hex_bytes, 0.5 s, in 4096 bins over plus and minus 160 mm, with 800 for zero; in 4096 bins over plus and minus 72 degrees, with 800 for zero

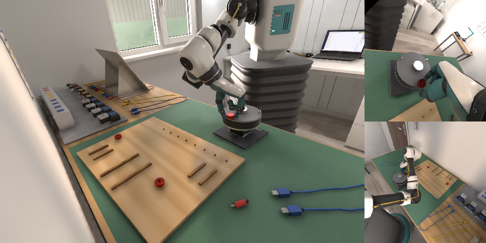R 130 281 538, 0 100 0, 100 0 -2, 12, tips 15 28 124, 15 67 126, 6 44 74, -10 40 66, -21 39 59. Base. Camera 387, -4 48 88, 100 9 0

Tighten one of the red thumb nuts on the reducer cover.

8087FA802801805B65FFF80F8727DC8147947DF8018007EC8008027F1800800800800800800
